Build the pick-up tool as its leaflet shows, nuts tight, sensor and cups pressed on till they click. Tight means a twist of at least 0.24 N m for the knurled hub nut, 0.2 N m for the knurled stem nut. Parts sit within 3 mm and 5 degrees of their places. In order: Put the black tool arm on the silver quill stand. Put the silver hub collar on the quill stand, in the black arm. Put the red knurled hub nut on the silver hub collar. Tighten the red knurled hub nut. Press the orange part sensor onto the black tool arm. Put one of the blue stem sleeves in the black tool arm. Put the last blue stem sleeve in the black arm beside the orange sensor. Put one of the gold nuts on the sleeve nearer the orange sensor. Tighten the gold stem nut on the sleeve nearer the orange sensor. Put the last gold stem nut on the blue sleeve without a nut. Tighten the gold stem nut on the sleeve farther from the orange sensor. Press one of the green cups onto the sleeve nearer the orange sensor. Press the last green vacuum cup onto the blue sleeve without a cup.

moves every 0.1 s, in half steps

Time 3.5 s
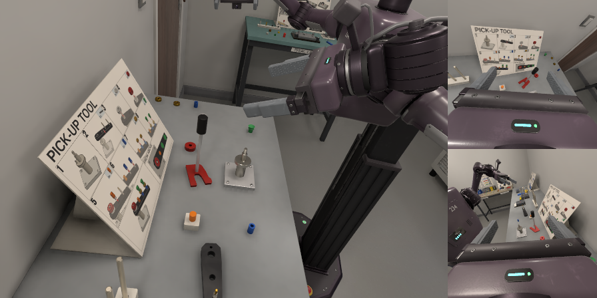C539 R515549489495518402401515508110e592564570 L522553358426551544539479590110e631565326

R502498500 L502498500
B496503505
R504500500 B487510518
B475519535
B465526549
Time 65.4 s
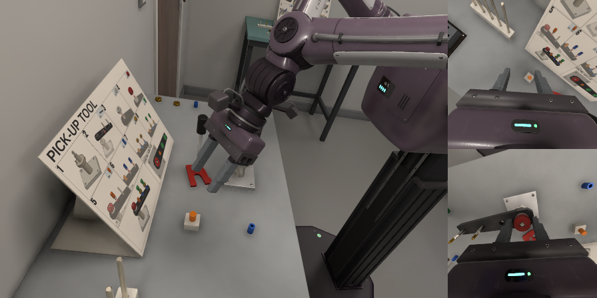C539 R532623403500600500485500401038e568508458 L503598346458587474446500584052e588512323

hold
R502500502500500500466
hold
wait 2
R502500502500546500500
R502500502500590500500
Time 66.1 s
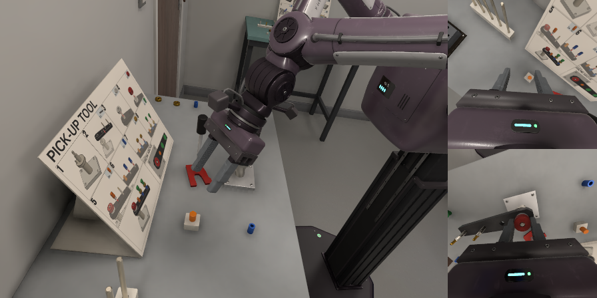C539 R532623403500600500472500404033e567509458 L503598346458587474446500584052e588512323

R502500502498606500500
R502500502498606500500
R502500502498606500500
R502500502498606500500
R502500502498606500500
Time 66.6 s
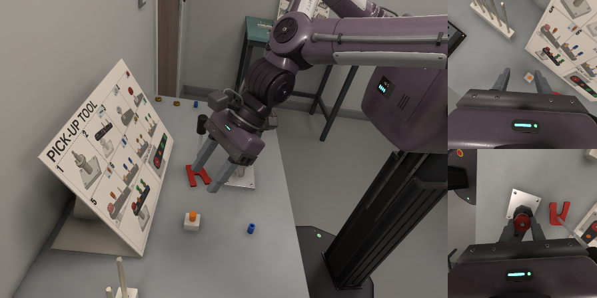C539 R532623403500600500404500473033e562517464 L503598346458587474446500584052e588512323

R504500502500606500500
R504500502500606500500
R504500502500606502500e488528510
R504500502500606502500
R504500502500606502500
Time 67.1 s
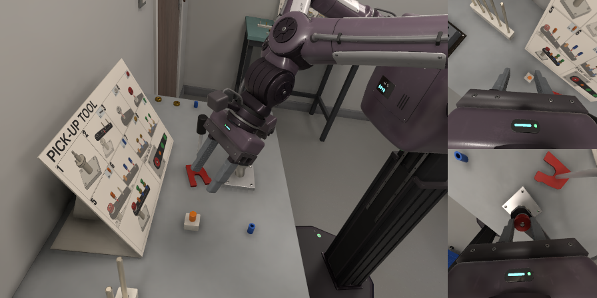C539 R532623403500600500427500568033e558525468 L503598347458587474446500584052e588512323

R504500502500604502500
R504500502500604500500e494520504
R504500502500606500500e498506498
R504500502500606500500e498506498
R506500502500606500500e500502496
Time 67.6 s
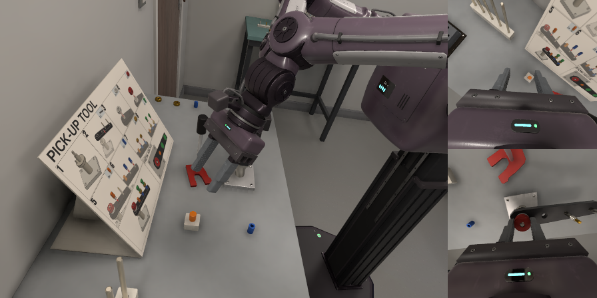C539 R532623403500600500520500598033e557529470 L503598347458587474446500584052e588512323

R504500502500606500500e502496494
R504500502500604500500e500502496
R504500500500606500500e498506496
R504500500500606500500e498506496
R504500500500606500500e500502496
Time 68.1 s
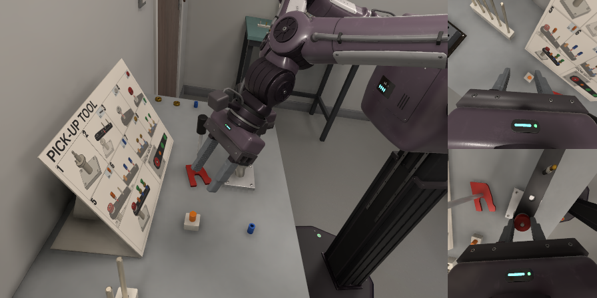C539 R532623404500600500594500535033e557529470 L503598347458587474446500584052e588512323

R504500500500606500500e500502496
R504500500500606500500e500500496
R504500500500606500500e498506498
R504500500500606500500e498506496
R504500500500606500500e498508498
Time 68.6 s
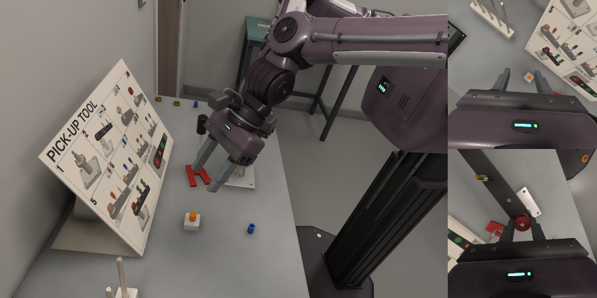C539 R532623404500600500579500439033e557529470 L503598347458587474446500584052e588512323

R502500500500600500514
R502500500500568500509
R502500502500534500500
R502500502500514500500
hold
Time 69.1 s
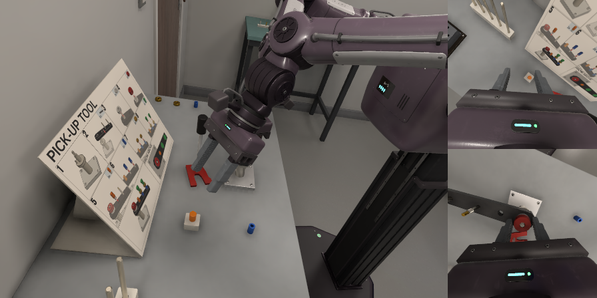C539 R532623403500600500536500407042e556532470 L503598347458587474446500584052e588512323

hold
R502498502
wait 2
R502498502500456502500e504486492
R502498502500412502500
R502498502500398500500
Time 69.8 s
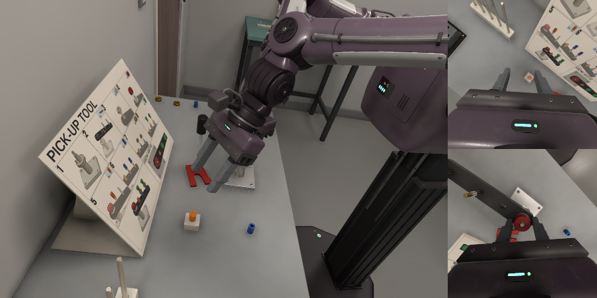C539 R532623403499600500571500430042e557530470 L503598346458587474446500584052e588512323

R502498502500398500500e508474486
R502498502500398500500
R502498500500396500500
R502498500500396500500e510476484
R502498502500398500500
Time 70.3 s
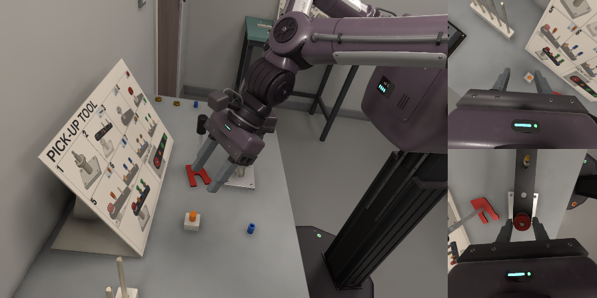C539 R532623403500600500598500521042e559522467 L503598347458587474446500584052e588512323

R502498502500398500500
R502498502500398500500e514474482
R502498502500398500500
R502498502500398500500
R504498502500398500500e508488488
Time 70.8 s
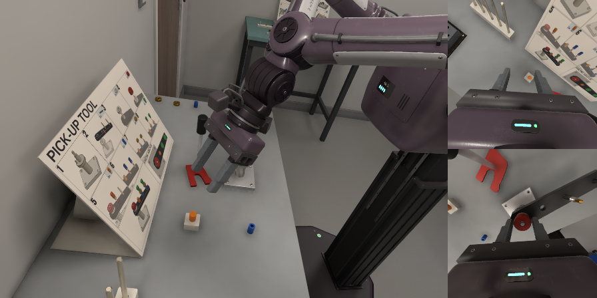C539 R532623403500600500536500593042e563515463 L503598346458587474446500584052e588512323

R502498502500398500500e502498496
R502500504500398500500
R502500504500398500500e500500498
R502498502498398500500e494508502
R502498500498398500500e498504498
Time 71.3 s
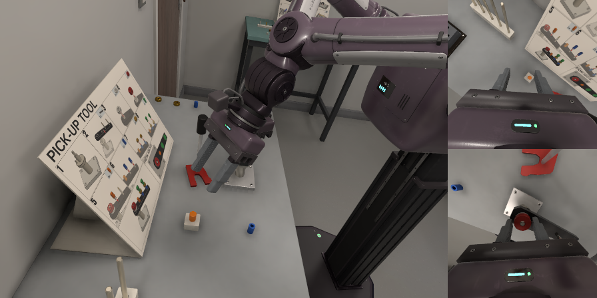C539 R532623403500600500442500582042e564514462 L503598347458587474446500584052e588512323

R500498502500398500500e500502496
R502498502500398500500e498504498
R502498502500396500500e498504498
R502498502500398502500e498504496
R502498502500398500500e498504496
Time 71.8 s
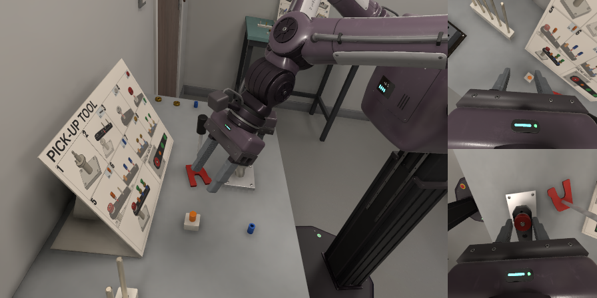C539 R532623403500600500400500497042e564513462 L503598347458587474446500584052e588512323

R502498502500402500460e500500494
R502500502500434500460
R502498502500468500460e498506498
R502498502500488500500
R504498502500496500490
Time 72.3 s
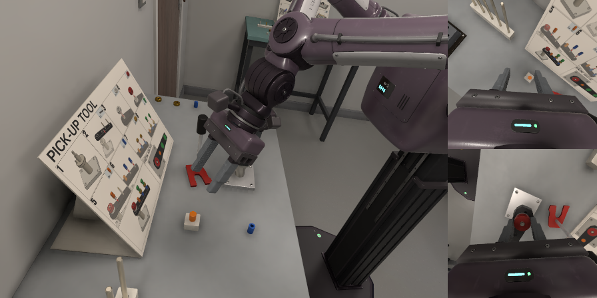C539 R532623403500600500411500455035e564513462 L503598346458587474446500584052e588512323

R504498502500500500490
R504498502500500500490
hold
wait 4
R504498502500544500500
R504498502500588500500
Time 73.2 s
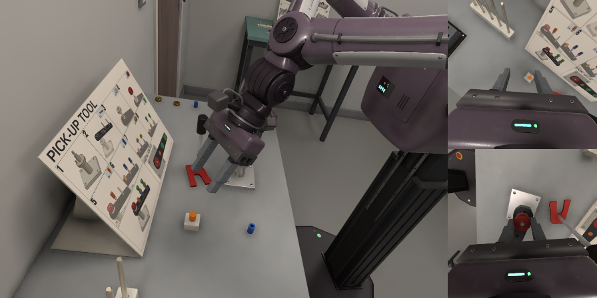C539 R532623403500600500403500476035e564514462 L503598346458587474446500584052e588512323

R504498502498604500500
R504498502498604500500
R504498502498604500500
R504498502500604500500
R504498502500604500500
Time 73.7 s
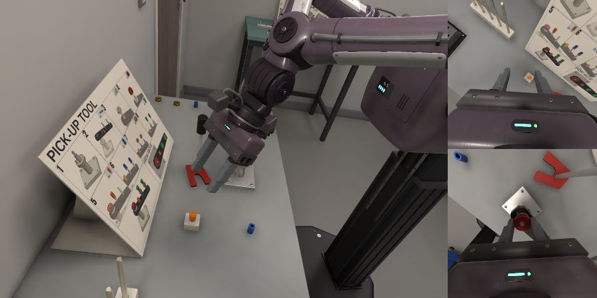C539 R532623403500600500427500569035e559523467 L503598347458587474446500584052e588512323

R504498502500604500500e490526506
R504498502500604500500
R504498502500604500500
R504498502500604500500e494518500
R504498502500604500500e498506498
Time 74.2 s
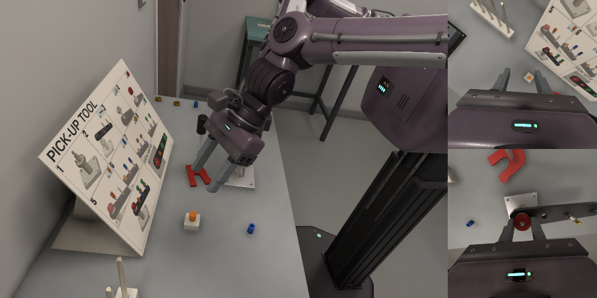C539 R532623403500600500518500598035e557529469 L503598347458587474446500584052e588512323

R504498502500602500500e500502496
R504498502500602500500e500502498
R504500502500604500500e500500496
R502500502500606500500e498506498
R502500502500606500500e498506498
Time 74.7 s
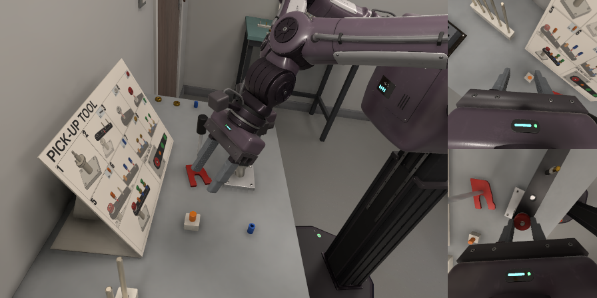C539 R532623403500600500592500540034e557529469 L503598346458587474446500584052e588512323

R502500504500606500490e498506498
R502500504500606500490e500500496
R504500504500606500490e500502498
R504498502500606500500e500502496
R504498500500606500500e498508498
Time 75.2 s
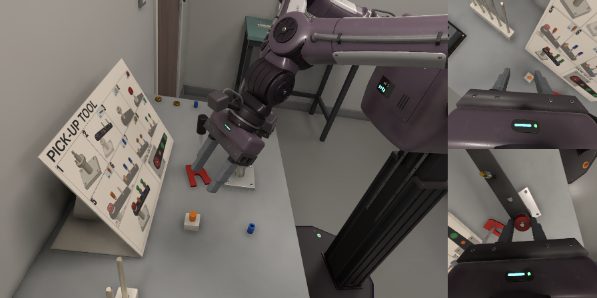C539 R532623404500600500584500445036e557529469 L503598347458587474446500584052e588512323

R504498500500608500500e498506496
R504500502498600500500e498506498
R502498500498568500500
R502498502500538500500
R502498500500516500500
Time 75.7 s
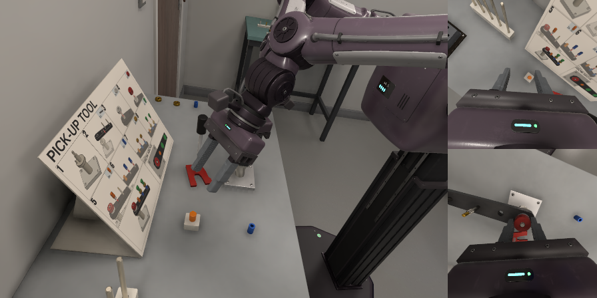C539 R532623404500600500535500406035e557530470 L503598347458587474446500584052e588512323

hold
hold
R502498502500502500514
R502498502500502500513
hold
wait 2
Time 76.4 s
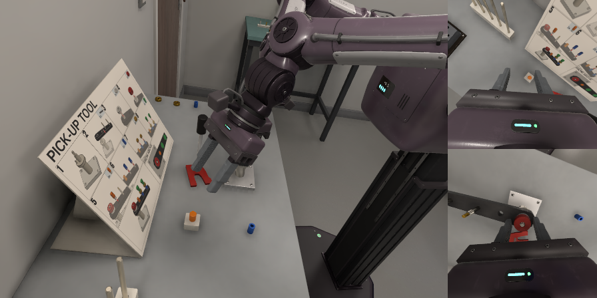C539 R532623403500600500533500406048e557530470 L503598347458587474446500584052e588512323

hold
hold
hold
R502480502500498500500
R504458502500494500500e508474500 L502500502
R510442504502482496500e516450492 L500512506498504502500e490518496
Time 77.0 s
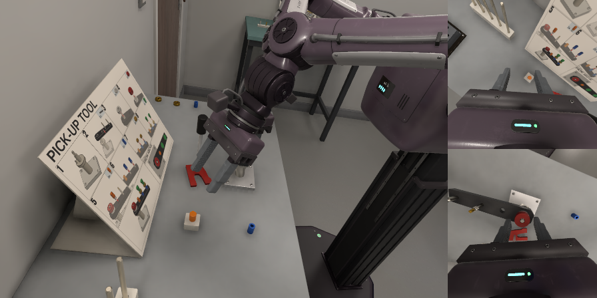C539 R533617404501600500537500407048e557527470 L503599347458587474447500585052e588512323

R514440512504470490500e524438484 L498530510498506504482e484534492
R514454530508460486500e524444484 L496556518498508506500e476550492
R511476552510456484500e524454486 L492574528496512508500e468560498
R495494578512452484500e520464492 L488582534494518510500
R479504598514448486500e514476496 L487578540494520512500
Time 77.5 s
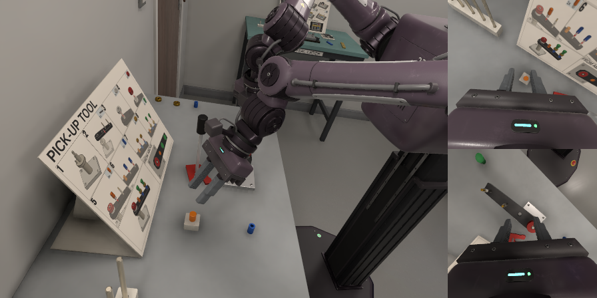C539 R533609417512599512571500430048e564513468 L500617353449583476457500590034e582524321

R472504604514446488500 L492570530496516510500e478554502
R466502605514446490500 L500560514498510506500e484556494
R461500601514446494500e504494500 L502546502
R459496599514446496500e504494502 L502530500
R455494601514446498500e506490502 L504516500
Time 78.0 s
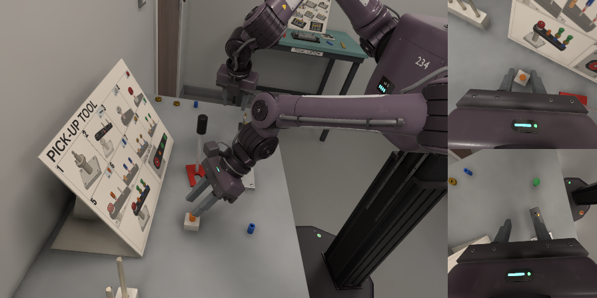C539 R522610445508595530597500475048e567508470 L499631356445580478463500593034e578534321

R451492599514444500500e504494510 L502502502
R449490597514444500500e500502526
R449488597514444500500e501502536
R447484595514442504500e503502548
R445482591514440506500e507506562
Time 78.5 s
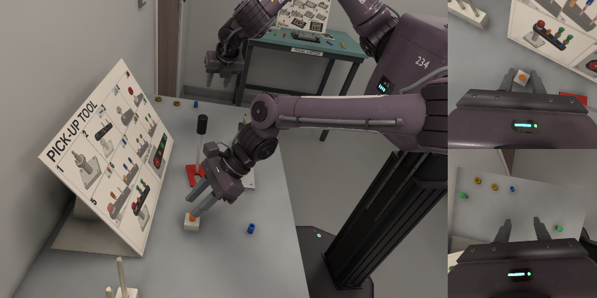C539 R507607472487590541596500529048e569506480 L499631356445580478463500593034e578535321

R447478587514440506500e511510572 L504498500
R449474579512442508500e517510578
R459474561510450508500e521508570
R471476540508458506500e519512558
R484478520506470506500e515512544
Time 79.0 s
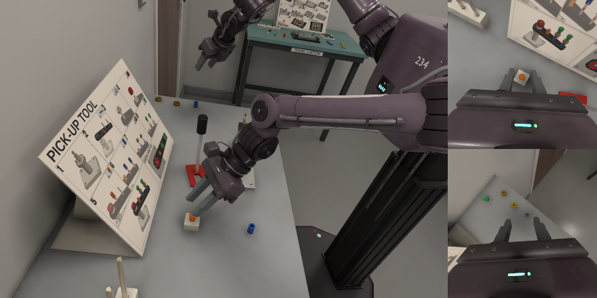C539 R495600489463585538572500570048e575508500 L499630356445580478463500593034e578535321

R492484508504480506500e508510528
hold
R502496500
hold
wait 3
R502496498 L502498500
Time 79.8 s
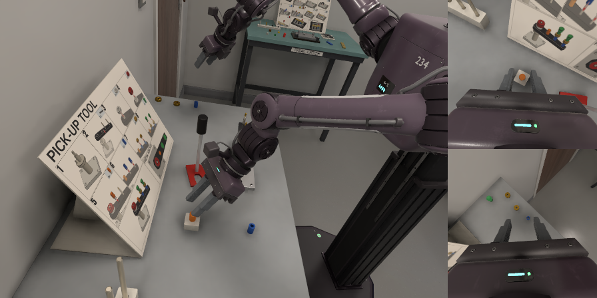C539 R494599490459584536567501574048e577509505 L499631356445580478463500593034e578535321

L502498502
R504498498
hold
R502498498500498500500
hold
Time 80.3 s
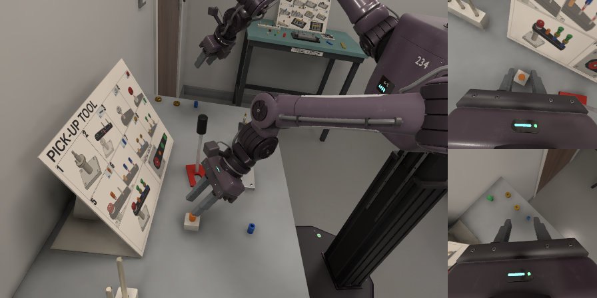C539 R494599489459584536567501575048e577509505 L499630356445580478463500593034e578535322

L502508498
R504498500 L502522498
L502532500498500500500
L502534500
L502530500e496532500
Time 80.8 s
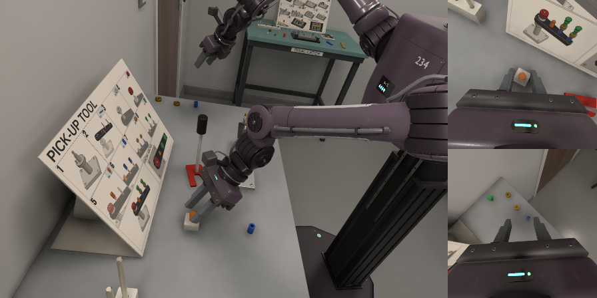C539 R494599489459584536567501574048e577509505 L499638356445580477463501593034e576538323

L502522500e498532496
L502512498e498522498
hold
hold
hold
R502498500 L502498500500500500466
